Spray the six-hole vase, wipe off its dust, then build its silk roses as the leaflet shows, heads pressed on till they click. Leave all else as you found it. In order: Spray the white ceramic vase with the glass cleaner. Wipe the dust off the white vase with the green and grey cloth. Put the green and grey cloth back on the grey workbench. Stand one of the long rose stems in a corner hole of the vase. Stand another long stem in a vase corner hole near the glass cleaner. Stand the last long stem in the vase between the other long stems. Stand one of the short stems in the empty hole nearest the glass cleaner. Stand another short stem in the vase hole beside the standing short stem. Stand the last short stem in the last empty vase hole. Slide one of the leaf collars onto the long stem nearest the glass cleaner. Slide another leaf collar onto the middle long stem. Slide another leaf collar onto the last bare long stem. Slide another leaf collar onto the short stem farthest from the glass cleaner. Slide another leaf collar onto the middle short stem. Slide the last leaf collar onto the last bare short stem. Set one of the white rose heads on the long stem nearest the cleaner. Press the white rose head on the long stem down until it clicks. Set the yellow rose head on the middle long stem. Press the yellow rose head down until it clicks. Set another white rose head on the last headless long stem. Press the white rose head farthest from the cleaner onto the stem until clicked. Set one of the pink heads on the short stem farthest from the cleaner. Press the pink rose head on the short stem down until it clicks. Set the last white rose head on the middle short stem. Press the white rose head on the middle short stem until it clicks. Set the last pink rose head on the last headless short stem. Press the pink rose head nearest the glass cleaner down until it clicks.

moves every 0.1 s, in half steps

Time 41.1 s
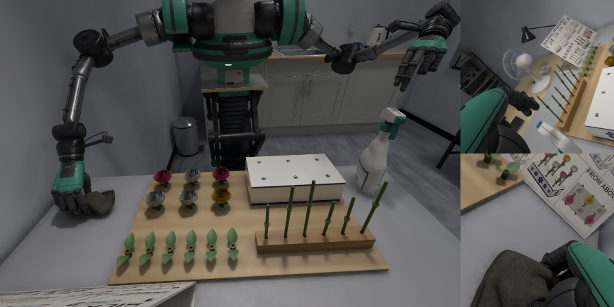C533 R396619366500600501518501402029t515526624i522571626m504569626r486573624l470575611e386523459 L620544397477594475565534568092t515507624i523400625m507400625r490459566l479461560e627543493

Rt499473500i498521498m500521499r502514498
Rt500490499i499507499m500509499r501506498l502507498
Rt500499500i500501500l501503499
Rm500499500
hold
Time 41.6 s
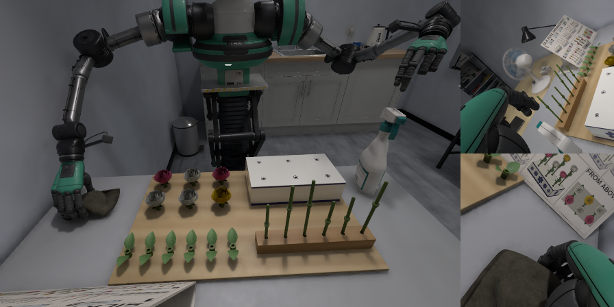C533 R396619366500600501518501402059t515510624i521584625m504584625r487583621l473585609e386523459 L620545397477594476565534568092t515507624i523400625m507400625r490459566l479461560e627543493

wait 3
Lt501501500i498498500m499514498
Lt501503499i495496499m498541483
Lt501505499i493495498m499552461
Li494497499m501538455
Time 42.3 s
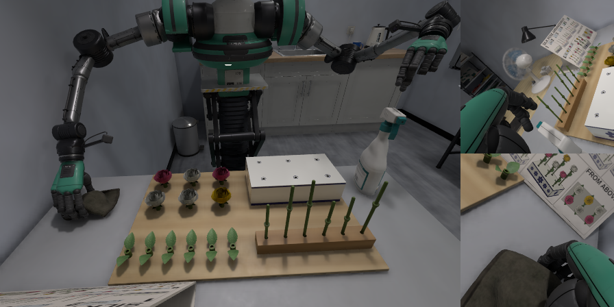C533 R395619366500600501518501402058t515510624i521583625m504583625r487583621l472585609e386523459 L620545397477594476565534568076t515509624i519397625m505440609r490459566l479461560e627543493

Lt500503499m501516466
hold
Li499500500
hold
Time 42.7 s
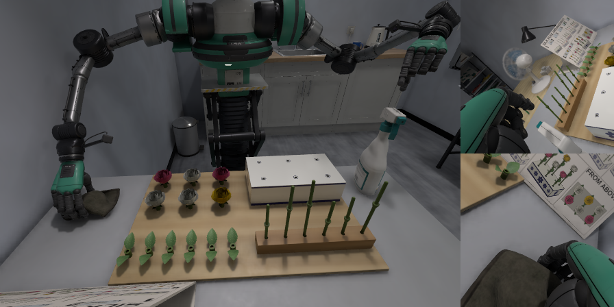C533 R395619366500600501518501402058t515510624i521583625m504583625r487583621l472585609e386523459 L620545397477594476565534568072t515512623i515395624m506456575r490459566l479461560e627543493

hold
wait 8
R498492501 L488500482503496497500t499490502i500503501
R498484501 L473502458508490494500t499485502i500508502
R498472501 L454502432515484490500t500483501i500511501
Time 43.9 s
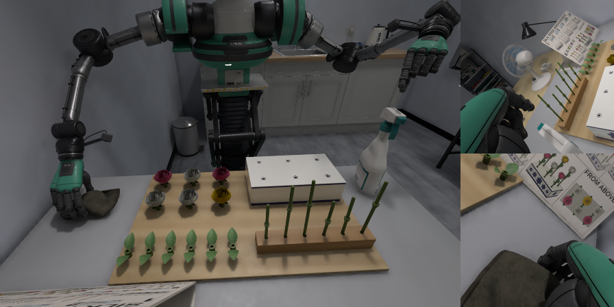C533 R395617367500600501518501402058t515510624i521583625m504583625r487583621l472585609e385522459 L618545393480595478563530571063t515505624i515398625m506456575r490459566l479461560e628541491

R501460502 L443502415518480488500t500487500i500513500
R500446500 L443502412518478488500t500489500i500511500e513450427
R502436499t500501500i500499500m500499500r500499500l500498500 L447504417517478489500t500488500i500512500e487490412
R511428501498496501500t500507500i500493500m500494500r500493500l500492500 L446506415514480489500t500485500i500513500e468512395
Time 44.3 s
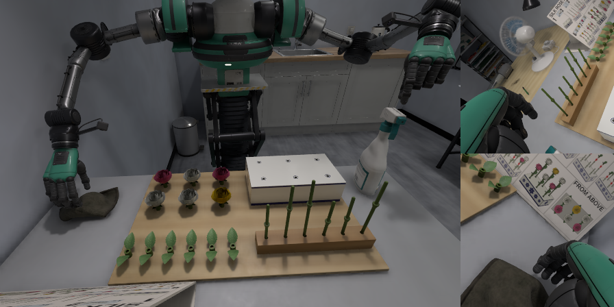C533 R395606367500600500518500402057t515511624i521583625m504583625r487583621l473585609e383517463 L607546375491599490554514583039t515489624i515413625m506456575r490459566l479461560e630532476

R524428504497488503500t500512500i500488500m500488500r500488500l500487500 L441508409515480487500t500487500i500512500
R543440506494478502500t500512500i500488500m500488500r500488500l500487500 L438514406514480489500t500491500i500512500
R560458507491472505500t500510500i500493500m500490500r500495500l500494500 L437518404512484490500t500492500i500512500
R569472511489468506500t501509498i500495499m500498499r500495500l500497500 L438528409511488491500t500502500i500504500
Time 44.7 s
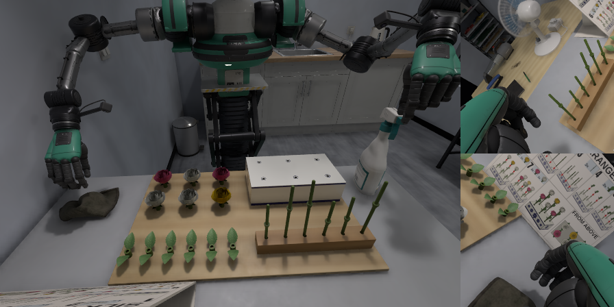C533 R404594368497600496532497405032t515523625i521571625m504570625r487571621l472571609e382511467 L595549356499600501543500590018t515475624i515428625m506456575r490459566l479461560e619533453

R570476510489466506500t500499500i500499500m500500501r501500500 L442536413506492492500t501488497i501513497m500500498r500500499l500500499
R570476510489466506500t500499500m500501500r500497500 L446546418502494496500t500498500i500503500m501500500r500500501l501500500
R570476510489466506500t501511497i500494499m500496499 L447552419t501492498i501508498m500500499r499500500l500500499
R570476510489466506500t500502500i500498500m500497500 L454548432t500505501i499496501m500500501r500500501l500500501
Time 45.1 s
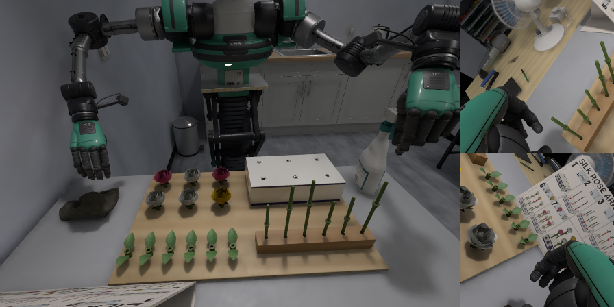C533 R417589369495599487552492415030t515524624i521569625m504570625r487569621l472570609e381510468 L585557340502600505539495592009t515470624i516436625m506456574r490460566l479461559e605532437

R570478510489466506500t501510498i500495499m500497500 L464538450t500499500i500502500
R571478511489466506500t499494502i500502501m500501501 L479522471t501485496i502515496m500500498r500500498l500500499
R571476511489466506500t499496501 L491508489t500500501i500500501m500500501r500501500l501500500
R569476511489466506500m500501500 Li499496501m500500501r500501500
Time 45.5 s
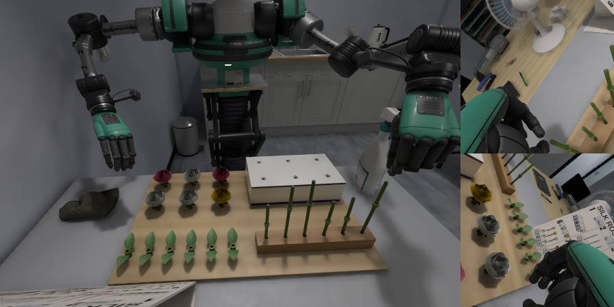C533 R433584371494597477574489434023t515529624i521567625m504567625r487568621l472570609e382510467 L579564331503600504539495592000t516462622i517445623m506456573r490460565l479461559e598531432

R569476511489466506500 Lm500500501r500500501l500500501
R570478510489466506500
R570478510489468506500
R570478510489468506500
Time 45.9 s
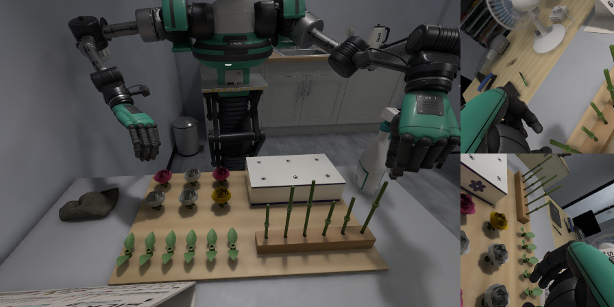C533 R448579373497595468589488456026t515527624i521567625m504568625r487568621l472570609e382512464 L579564331503600504539495592010t515471625i515436625m506456574r490460566l478461560e598531432

R569478511489466506500
R567476509489466506500
R567476509489466506500
R567478509489466506500
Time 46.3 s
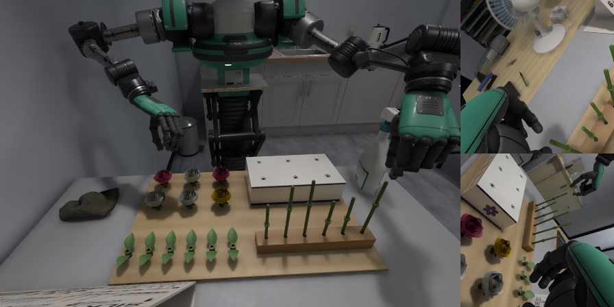C533 R463574375501592460597490480026t515527624i521567625m504568625r487568621l472570609e384516459 L579564331503600504539496592010t515471625i515436625m506456574r490460566l478461560e598531432

R567478509489466506500e515514465
R570478510489466506500
R570478510489466506500
R569478511489466506500
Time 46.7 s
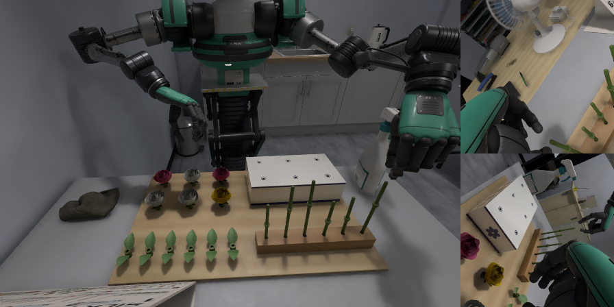C533 R476570377507589455600493503026t515527624i521567625m504568625r487568621l472570609e388520451 L579564331503600504539496592010t515471625i515436625m506456574r490460566l478461560e598531432

R566476508489468506500
R556480508491472505500
R543484506493478504500
R525490502495488504500
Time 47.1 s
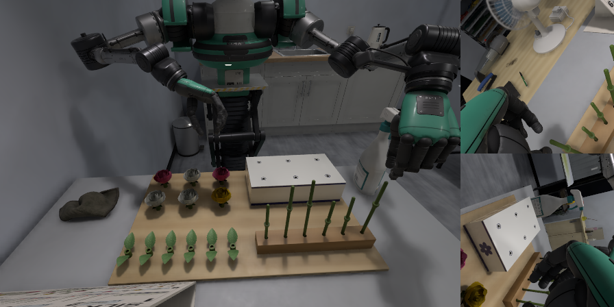C533 R489565379515586451597498526026t515527624i521567625m504568625r487568621l472570609e394524443 L579564331503600504539495592010t515471625i515436625m506456574r490460566l478461560e598531432

R510496502498496501500
hold
hold
hold
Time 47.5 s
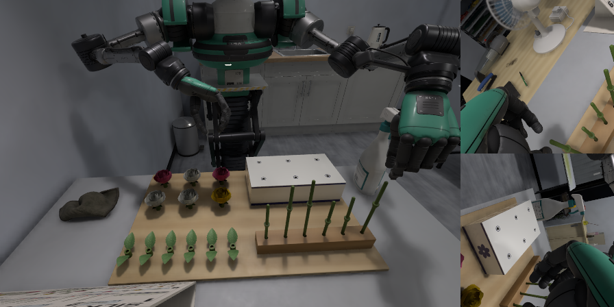C533 R492564379515585450596500529026t515527624i521567625m504568625r487568621l472570609e394524442 L579564331503600504539496592010t515471625i515436625m506456574r490460566l478461560e598531432

hold
hold
L503500500
hold
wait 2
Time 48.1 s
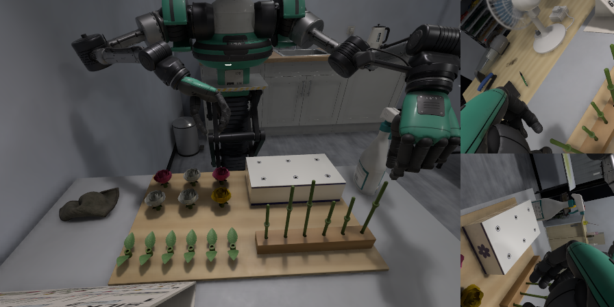C533 R492565379515585450596500529026t515527624i521567625m504568625r487568621l472570609e394524442 L579564331503600504539496592010t515471625i515436625m506456574r490460566l478461560e598531432

L499520496502500499500
L498542494t500496500i500502500
L499552496t500493500i500504501
L503548500
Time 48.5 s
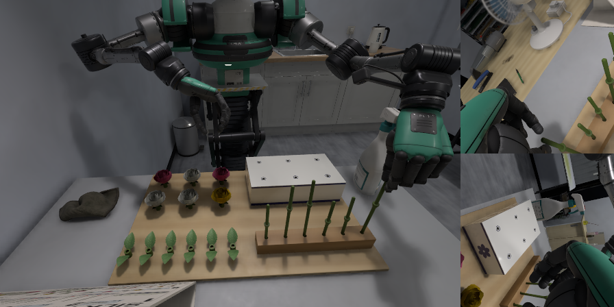C533 R491565379515585450596500529026t515527624i521567625m504568625r487568621l472570609e394524442 L579573330503600505539494592004t515466625i515438626m506456574r490460566l478461560e597533432

L501528502499500498500t500494500i501505500
Lt500495500i501507500
Lt500495500i501507500
L500500500t500495500i501507500
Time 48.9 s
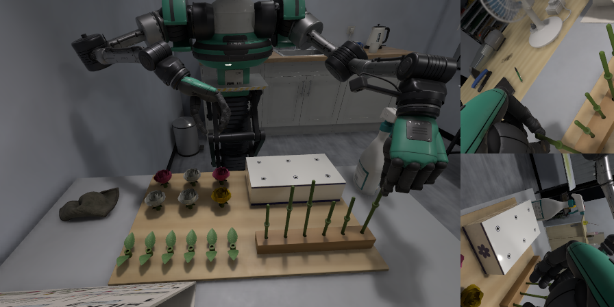C533 R492564379515585450596500529026t515527624i521567625m504568625r487568621l472570609e394524442 L579575330504600504539495592000t515462625i516443627m506456574r490460566l478461560e596535433

Lt500496498i501505498
Lt500492496i501509496m500500498r500500498l501500498
Lt501487495i501511495m500500497r500500497
Lt502484495m500500497l501500497
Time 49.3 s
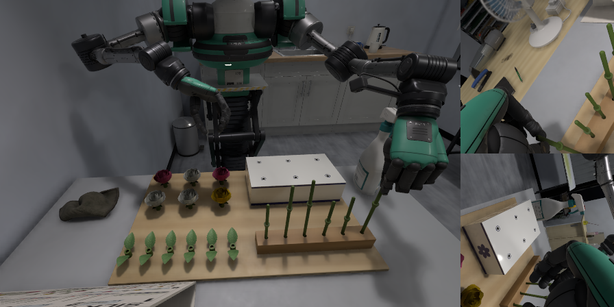C533 R492565379515585450596500529026t515527624i521567625m504568625r487568621l472570609e394524442 L579575330504600504539495592000t515463625i516446626m506456572r490460564l479461558e596535432

Lt502484495m500500497r500500497l501500497
Lt502487496m500500497r500500497
L500496500t501493498i502509497m500500497r500500497l501500497
R500500500 L500482500t501496499i501506498m500500497r500500497
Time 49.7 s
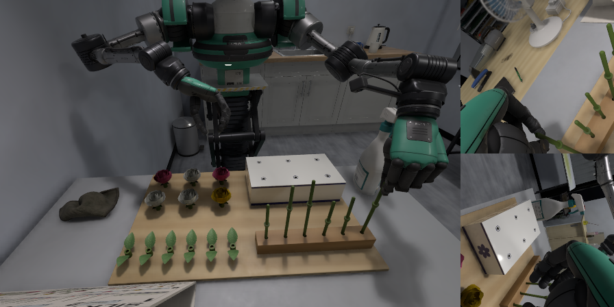C533 R491565379515585450596500529026t515527624i521567625m504568625r487568621l472570609e394524442 L579575330504600504539495592000t515461624i516444626m506456568r490460561l479461555e596535432

L498466501m500500497r500499498l500499498
L498446507t501495498
L498430517m500500499r499498500
L502420540
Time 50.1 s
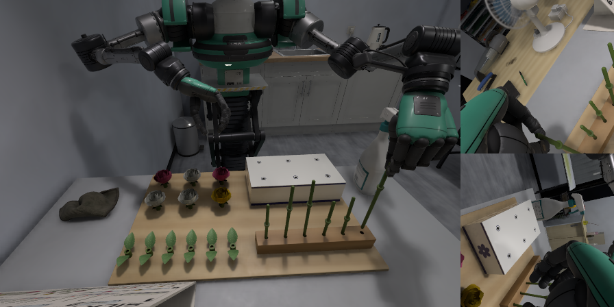C533 R491565379516585450596499529026t515527624i521567625m504568625r487568621l472570609e394524442 L579562333504600504539495592000t515461624i516444626m506456566r490459559l479460553e598532433

L501422567t501493498
L500434588498500501500l500499500e562506547
L496446596498500504500t501492497i501508497r500499499
L493464604497500505500t501491497i502509497m500499498r500499498l500499499
